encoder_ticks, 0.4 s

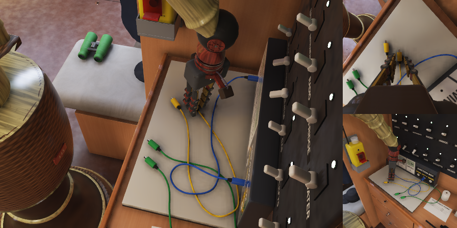R joints -18 18 35 90 10 42 -128, 532 199 924, -11 9 -99, 68 74 -1, 26. Torso joints 260. Camera 638 -366 1648, -18 57 -80, 95 30 0
1843,2254,2443,3073,2167,2525,597,26,260

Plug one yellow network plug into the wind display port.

1842,2256,2447,3074,2168,2513,596,0,260
